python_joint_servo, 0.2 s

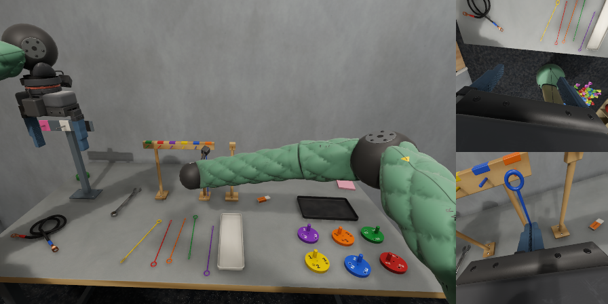R joints 96 1 -111 80 -151 67 -78, 956 247 184, 90 4 -42, 5 -100 0, 2. L joints 147 76 -127 115 -71 102 -143, 600 505 430, 0 0 -100, 0 -100 0, 110. Torso joints 655. Camera 154 24 648, 90 15 -42, 17 -99 0
right.servo_j([1.668, 0.019, -1.943, 1.397, -2.640, 1.174, -1.354])
right.gripper.move(0.002)
left.servo_j([2.566, 1.319, -2.210, 1.999, -1.238, 1.780, -2.502])
left.gripper.move(0.110)
torso.move(0.655)

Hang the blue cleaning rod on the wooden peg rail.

right.servo_j([1.656, -0.045, -1.936, 1.333, -2.631, 1.183, -1.357])
right.gripper.move(0.000)
left.servo_j([2.567, 1.319, -2.209, 2.000, -1.237, 1.781, -2.500])
